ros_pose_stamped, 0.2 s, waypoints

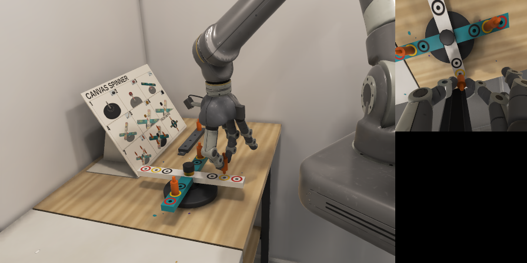R 405 120 120, 2 -5 -100, 25 -97 5, 13, tips 0 -19 175, 30 94 177, 0 17 177, -30 102 174. Base. Camera -154 606 508, 74 -55 -39, -61 -79 -6
pose: {position: {x: 0.4051, y: 0.1200, z: 0.1204}, orientation: {x: 0.992, y: 0.124, z: 0.006, w: 0.026}}
gripper: {position: 0.0128}
thumb: {thumb_x: 0.0000, thumb_y: -0.0188, thumb_z: 0.1753}
index: {index_x: 0.0303, index_y: 0.0941, index_z: 0.1765}
middle: {middle_x: 0.0000, middle_y: 0.0172, middle_z: 0.1774}
ring: {ring_x: -0.0303, ring_y: 0.1016, ring_z: 0.1742}
base: {forward: 0.0000, left: 0.0000, turn_left: 0.000}

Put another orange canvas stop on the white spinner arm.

pose: {position: {x: 0.4057, y: 0.1209, z: 0.1113}, orientation: {x: 0.992, y: 0.124, z: 0.007, w: 0.026}}
gripper: {position: 0.0004}
thumb: {thumb_x: 0.0000, thumb_y: -0.0051, thumb_z: 0.1702}
index: {index_x: 0.0303, index_y: 0.0948, index_z: 0.1761}
middle: {middle_x: 0.0000, middle_y: -0.0037, middle_z: 0.1686}
ring: {ring_x: -0.0303, ring_y: 0.1076, ring_z: 0.1699}
